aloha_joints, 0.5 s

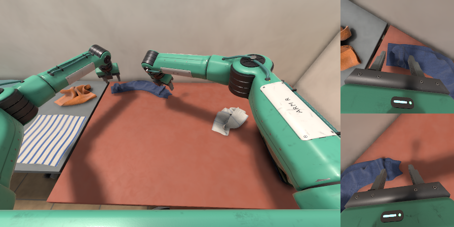R joints 92 -1 -103 59 -110 83 -81, 760 19 902, 38 -28 -88, -59 -81 1, 59. L joints 80 35 -80 63 64 -72 46, 830 344 891, 39 11 -91, 29 -96 1, 61. Torso joints 582. Base. Head 0 48. Camera 136 2 1371, 66 0 -75, 0 -100 0
[1.400, 0.619, -1.396, 1.092, 1.120, -1.263, 0.805, 0.55, 1.606, -0.013, -1.800, 1.030, -1.918, 1.457, -1.413, 0.54, 0.582, 0.000, 0.000, 0.000, -0.001, 0.839]

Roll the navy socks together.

[1.384, 0.605, -1.398, 1.087, 1.108, -1.251, 0.819, 0.65, 1.606, -0.013, -1.800, 1.030, -1.918, 1.457, -1.414, 0.54, 0.582, 0.000, 0.000, 0.001, -0.003, 0.839]
